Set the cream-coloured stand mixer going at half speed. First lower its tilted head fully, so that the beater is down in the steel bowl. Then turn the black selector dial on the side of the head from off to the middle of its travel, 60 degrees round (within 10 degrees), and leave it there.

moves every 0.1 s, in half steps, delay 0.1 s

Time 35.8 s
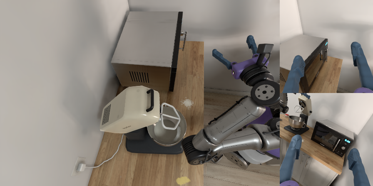C561 R694624420401507485484489598100e771696417 L573604350486511598595474516100e540661268

hold
L493508485496498502500
L482518464492492506500
L467526442488488508500
Re500500500 L455532426483486510496e523518424
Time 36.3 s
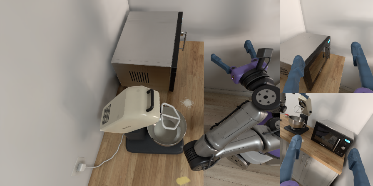C561 R694624420401507485484489598100e771696417 L570606345482514597595477521100e541662263

L446530419476484515500e513524466
L438526421473484514493e503522497
L430520424471484513500
L427512426468484517490
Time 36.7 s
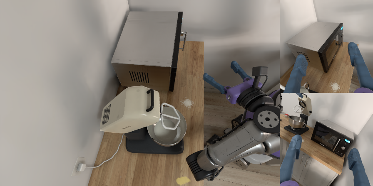C561 R694624420401507485484489598100e771696417 L558612327470528591594491534089e544667254

L427504430467486515500
L428498438467488515489
L430494446465490516500
L430492453465490514489
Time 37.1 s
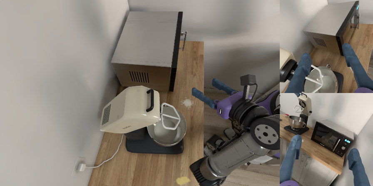C561 R694624420401507485484489598100e771696417 L543613312458545579590511542068e546664248

L435488459466490513500
L439486466466492513490
L440484470466494511500
L445484475466496511493
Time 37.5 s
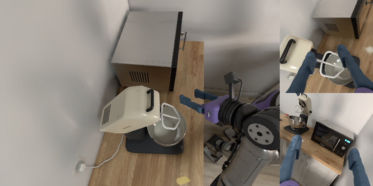C561 R694624420401507485484489598100e771696417 L529610304449560562586530541047e556651233

L450484481466496513500
L454482486466496511497
L458482490466496511500
L462482493466498511500
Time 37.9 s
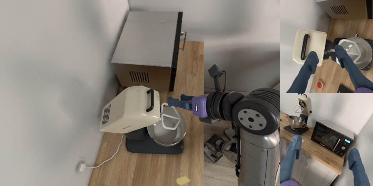C561 R694624420401507485484489598100e771696417 L518607299443570543582547533038e566633228

L465484496465498509500
L469486499465498509500
L473486503465500509500
L476486506465500509500
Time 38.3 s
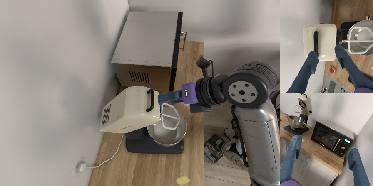C561 R694624420401507485484489598100e771696417 L511603298438575522578559519038e572618233

L480488509467500509500
L485490511468500508500
L489492509472500506500
L493494508478500505500
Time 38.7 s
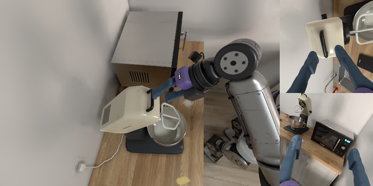C561 R694624420401507485484489598100e771696417 L507601300434575503575566503038e575607241

L496496506488500503500
hold
L500500500500500500500
hold
hold
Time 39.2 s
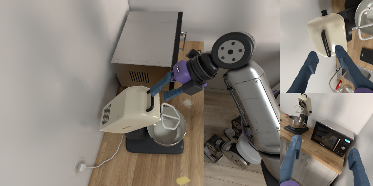C561 R694624420401507485484489598100e771696417 L506600301433574497574567498038e576604245

L489514500
L471536500499502498500
L465542500
L471532500
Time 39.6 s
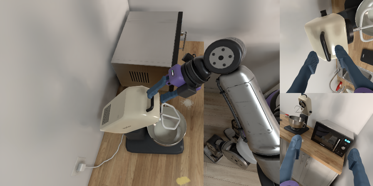C561 R694624420401507485484489598100e771696417 L502605301433574498574567497038e574606245

L485516500
L496506500
hold
L500500500500500500469
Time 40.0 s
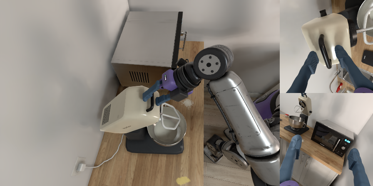C561 R694624420401507485484489598100e771696417 L499608301433574498574567497038e572608244

hold
hold
hold
hold
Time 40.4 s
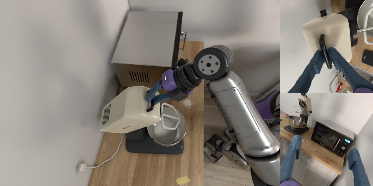C561 R694624420401507485484489598100e771696417 L499608301433574498574567497009e572608244

hold
L500500500500500500497
L513508499
L531520497
L553536496e499526470
L567548494498500496500
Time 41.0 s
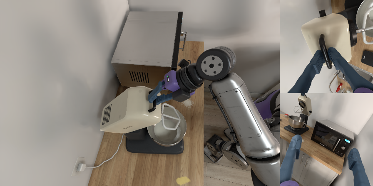C561 R694624420401507485484489598100e771696417 L502610301433574498574567497009e572609242

L573560496500500496500e514524458
L574568495500500496500e522520457
L572576494500500496500e528516459
L567580494500500496500e527514463
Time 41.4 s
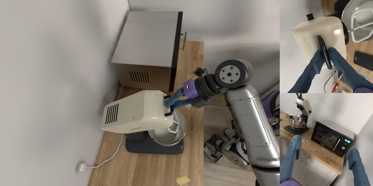C561 R694624420401507485484489598100e771696417 L517622301434575498575566496009e575615233

L561582494499500494500e515522469
L555584495
L546580495500500496500
L540574495498500496500
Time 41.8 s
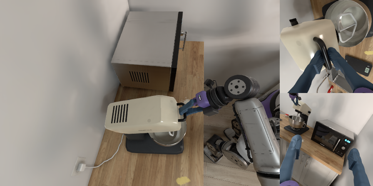C561 R693624420401507485484489598100e771696417 L529641300436576498577564497007e578621226

L531564495498500496500
L526552495
L520540495498500496500
L518530496
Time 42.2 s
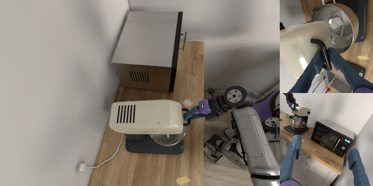C561 R693624420401507485484489598100e771696417 L534656300437577498577563497006e577626222

L514518496
L512510497
L512506497
hold
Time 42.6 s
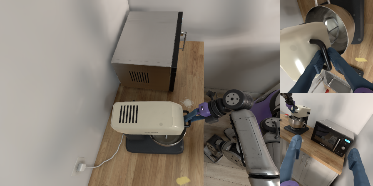C561 R693624420401507485484489598100e771696417 L536661300437578498578563497006e577628222

hold
hold
L512506497498500496519
hold
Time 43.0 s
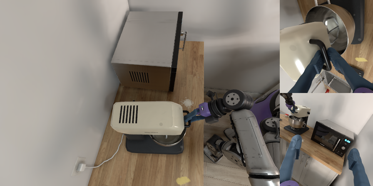C561 R693624420401507485484489598100e771696417 L536661300437577498578563497006e577628222

hold
hold
L498494501
L511472504
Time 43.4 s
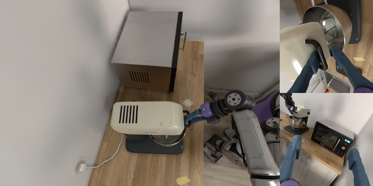C561 R694624420401507485484489598100e771696417 L537662299438578497578562496025e577628222

L523452512501498502500
L524452538500494504500e494444540
L515460563500490509504e500410568
L493470582498486514500e511388596
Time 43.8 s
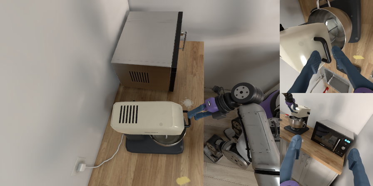C561 R694624420401507485484489598100e771696417 L541654303437577496578563498025e577621226

L469476587496484520513e499402615
L440490576493484523500e470446613
L416506558491482524510e458478600
L402514540491480524500e452500588
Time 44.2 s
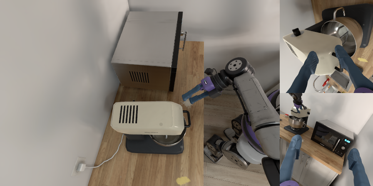C561 R694624420401507485484489598100e771696417 L535649320428568484568573504038e575602249

L399516528490482522507e454510578
L398518518488482523500e461514570
L395520510487482524500e459524569
L393520507485482524500e463526569
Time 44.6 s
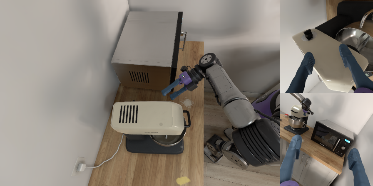C561 R694624420401507485484489598100e771696417 L513652327422554468555583506055e565603268

L396518503485480524500e463534569
L406514501484482523500e465538564
L416512499485484520500e475532562
L433506497486486517500e485526553
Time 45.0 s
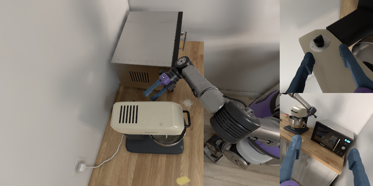C561 R694624420401507485484489598100e771696417 L492656328421536450540592503055e556610283

L453502497489490514500e485526535
L474498496
hold
L499498498499500503500
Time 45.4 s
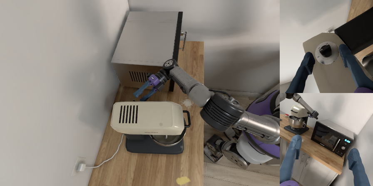C561 R694624420401507485484489598100e771696417 L481658327423525441532595499055e553615291

hold
L498500501500500500500
L494502496
L476506485
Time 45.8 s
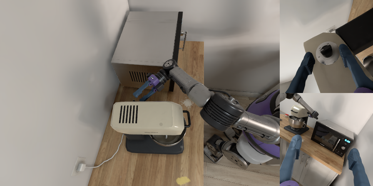C561 R694624420401507485484489598100e771696417 L481657327423524441531595498055e553615291

L459510477500498500500
L461510476
L475508483
L490502492
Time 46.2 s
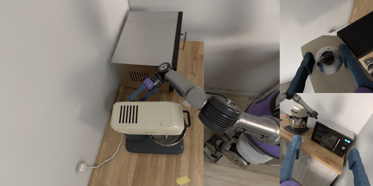C561 R694624420401507485484489598100e771696417 L474659323423524441531595499055e552617290

hold
hold
L500502500502500499460
L500500500502500499460
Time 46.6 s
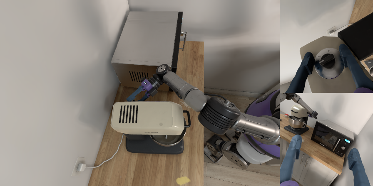C561 R694624420401507485484489598100e771696417 L473659322423524441531595499055e551617289

L500500500500500500460
L500500500
L500500500500500500464
hold
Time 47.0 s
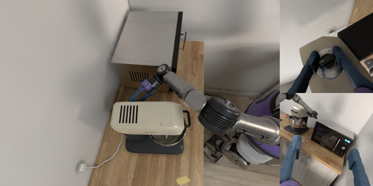C561 R694624420401507485484489598100e771696417 L473659322423525441531595499028e551617289

L500500500499500498500
L500502500499500487500
L500502500498500477500
L502502499499500468500
L502504499499500463500
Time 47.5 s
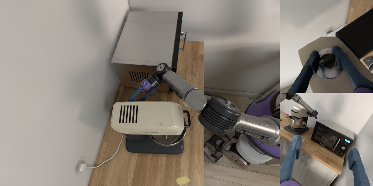C561 R694624420401507485484489598100e771696417 L473660322426531441540592499027e552617289

L502502499499500463500
L502502499499500463500
L502502499499500463500
L502502499499498463500
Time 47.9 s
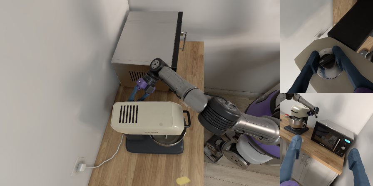C561 R694624420401507485484489598100e771696417 L473661322437551441564577498027e551617289

L502502499499498463500
L502502499499500463500
L502502499497500464500
L502502499497498464500
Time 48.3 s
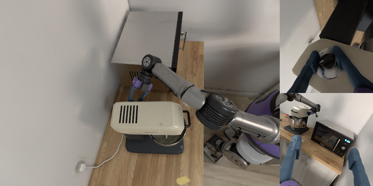C561 R694624420401507485484489598100e771696417 L474661322454566440583555497027e551620293

L501500497497498464500
L501500497498498466500
L501500497498498472500
L499500498497500479500
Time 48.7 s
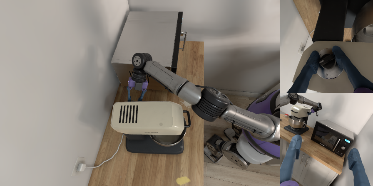C561 R694624420401507485484489598100e771696417 L475662322474575440595530497027e550625303

L499500498
L497500499499498498500
hold
L497500499
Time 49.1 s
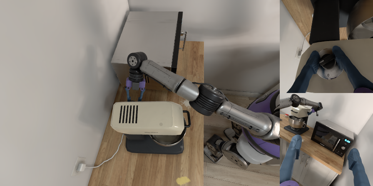C561 R694624420401507485484489598100e771696417 L475662322482578439598520496027e549629309

hold
L497500499498500501529
hold
hold
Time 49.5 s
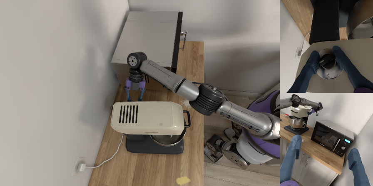C561 R694624420401507485484489598100e771696417 L475662322482577439598520496030e549629309

L499500498501498502500
L503496501
L511484510
L523470522499500503500
